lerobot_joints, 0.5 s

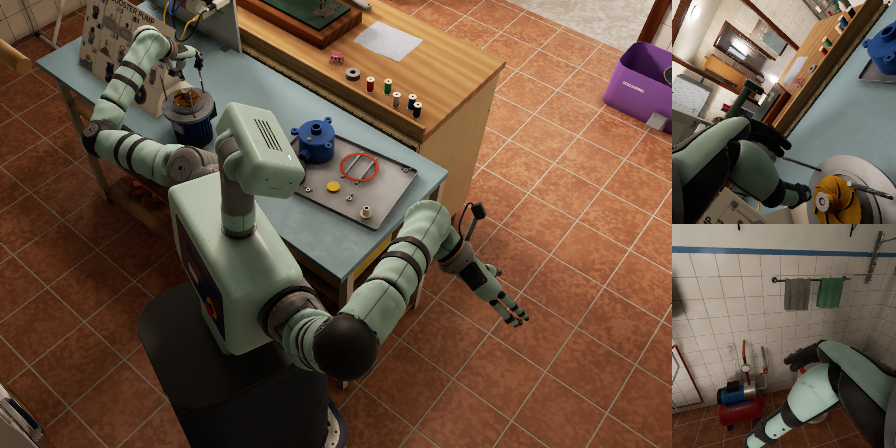R joints 24 147 7 130 -118 105 -50, 368 -392 480, 68 -20 -71, -27 -96 2, 81, tips 13 -10 103, 18 89 104, 3 90 105. L joints -47 62 71 93 105 -79 5, 193 728 265, 4 17 -99, -94 -34 -10, 46, tips 12 -10 104, 20 -68 106, 5 -69 105. Torso joints 269. Base. Camera -208 -745 1438, 32 53 -79, 86 -51 1
{"right_j1.pos": 23.8, "right_j2.pos": 146.7, "right_j3.pos": 6.6, "right_j4.pos": 129.5, "right_j5.pos": -118.4, "right_j6.pos": 104.8, "right_j7.pos": -50.4, "right_grip.pos": 100, "right_thumb_x.pos": 12.6, "right_thumb_y.pos": -10.3, "right_thumb_z.pos": 103.3, "right_index_x.pos": 17.8, "right_index_y.pos": 89.0, "right_index_z.pos": 104.3, "right_middle_x.pos": 3.4, "right_middle_y.pos": 89.7, "right_middle_z.pos": 105.3, "left_j1.pos": -47.2, "left_j2.pos": 61.8, "left_j3.pos": 70.6, "left_j4.pos": 93.3, "left_j5.pos": 104.8, "left_j6.pos": -78.6, "left_j7.pos": 5.0, "left_grip.pos": 57, "left_thumb_x.pos": 12.4, "left_thumb_y.pos": -10.3, "left_thumb_z.pos": 104.4, "left_index_x.pos": 20.0, "left_index_y.pos": -68.4, "left_index_z.pos": 105.5, "left_middle_x.pos": 5.4, "left_middle_y.pos": -68.7, "left_middle_z.pos": 105.5, "t1.pos": 269.4, "forward.pos": 0.0, "left.pos": 0.0, "turn_left.pos": 0.0}

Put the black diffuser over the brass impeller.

{"right_j1.pos": 23.5, "right_j2.pos": 146.7, "right_j3.pos": 6.8, "right_j4.pos": 129.6, "right_j5.pos": -118.4, "right_j6.pos": 104.7, "right_j7.pos": -50.1, "right_grip.pos": 100, "right_thumb_x.pos": 12.6, "right_thumb_y.pos": -10.3, "right_thumb_z.pos": 103.3, "right_index_x.pos": 17.8, "right_index_y.pos": 89.0, "right_index_z.pos": 104.3, "right_middle_x.pos": 3.4, "right_middle_y.pos": 89.6, "right_middle_z.pos": 105.3, "left_j1.pos": -41.2, "left_j2.pos": 54.4, "left_j3.pos": 60.6, "left_j4.pos": 121.1, "left_j5.pos": 67.1, "left_j6.pos": -73.0, "left_j7.pos": 42.7, "left_grip.pos": 58, "left_thumb_x.pos": 12.6, "left_thumb_y.pos": -10.0, "left_thumb_z.pos": 104.4, "left_index_x.pos": 20.0, "left_index_y.pos": -68.7, "left_index_z.pos": 105.5, "left_middle_x.pos": 5.4, "left_middle_y.pos": -68.6, "left_middle_z.pos": 105.4, "t1.pos": 270.4, "forward.pos": 0.0, "left.pos": 0.0, "turn_left.pos": 0.0}
